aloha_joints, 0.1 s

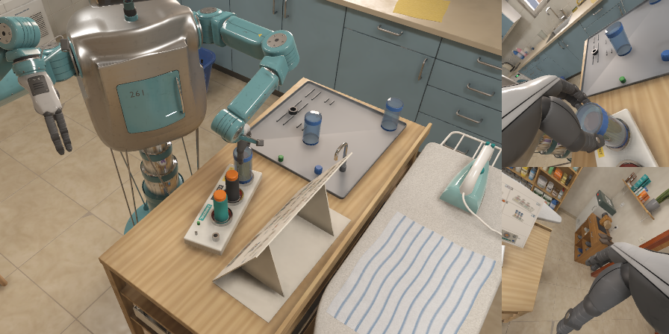R joints 107 53 -52 108 81 -111 49, 442 -273 443, 0 0 -100, 100 0 0, 96, tips 15 -12 123, 21 106 124, 4 106 125. L joints 104 25 -111 91 115 -106 -150, 401 190 148, 1 2 -100, 83 -56 0, 52, tips 14 -13 124, 24 -80 125, 6 -81 126. Torso joints 364. Base. Camera 1342 -221 1142, -63 29 -72, 43 90 0
[1.817, 0.436, -1.933, 1.595, 2.015, -1.850, -2.614, 0.54, 0.014, -0.013, 0.124, 0.024, -0.080, 0.125, 0.006, -0.081, 0.126, 1.870, 0.918, -0.901, 1.891, 1.414, -1.945, 0.855, 1.00, 0.015, -0.012, 0.123, 0.021, 0.106, 0.124, 0.004, 0.106, 0.125, 0.364, 0.000, 0.000, 0.000]

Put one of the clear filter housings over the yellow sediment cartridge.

[1.815, 0.446, -1.926, 1.587, 2.034, -1.845, -2.590, 0.55, 0.015, -0.013, 0.124, 0.024, -0.081, 0.125, 0.006, -0.082, 0.126, 1.870, 0.918, -0.901, 1.891, 1.414, -1.946, 0.855, 1.00, 0.015, -0.012, 0.123, 0.021, 0.106, 0.124, 0.004, 0.106, 0.125, 0.364, 0.000, 0.000, 0.000]
